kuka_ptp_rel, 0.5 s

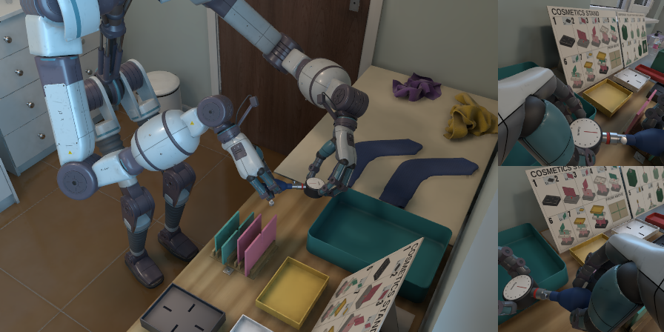R joints 38 15 -38 122 -9 -90 91, 642 12 870, 31 45 -84, 77 -63 -5, 30, tips 19 33 153, 34 83 154, 9 83 154. L joints 50 37 -29 96 77 -57 14, 723 116 859, -21 -62 -76, -94 35 -3, 47, tips 20 -24 153, 30 -93 155, 5 -89 154. Torso joints 478. Camera 1277 -725 1769, -53 54 -65, 72 70 0

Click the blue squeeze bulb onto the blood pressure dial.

R: PTP_REL {A1 -0.87, A2 0.68, A3 1.02, A4 1.34, A5 1.25, A6 -0.41, A7 -0.24}
R: GRIP(14.6)
L: GRIP(31.9)
